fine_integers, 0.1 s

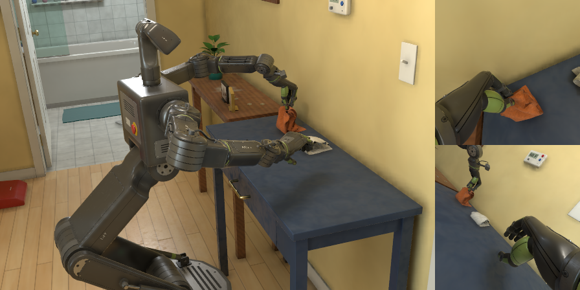R 378 -347 243, 57 28 -77, 69 34 64, 38, tips 15 20 124, 21 73 126, 4 73 125, -13 74 122, -28 76 109. L 628 76 250, 1 0 -100, -100 -4 -1, 0, tips 17 -38 125, 22 -52 126, 8 -50 125, -12 -47 121, -28 -49 109. Base. Camera -475 -1584 896, 39 84 -38, 90 -44 -5
37767,-34694,24286,14087,22582,8098,3784,1514,2037,12449,2097,7323,12565,403,7319,12531,-1253,7425,12185,-2787,7620,10905,62765,7638,24955,-22651,21674,-174,0,1669,-3842,12533,2166,-5246,12631,812,-5032,12461,-1249,-4691,12136,-2803,-4881,10927,0,0,0

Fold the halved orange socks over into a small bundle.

37784,-34678,24281,14070,22573,8109,3808,1512,1979,12454,2100,7317,12568,397,7396,12538,-1258,7450,12184,-2781,7603,10905,65884,7718,21917,-22622,21627,-263,0,2187,-8592,9633,1812,-2364,11102,515,-3908,11824,-1246,-4714,12126,-2796,-4953,10925,-2,-11,2
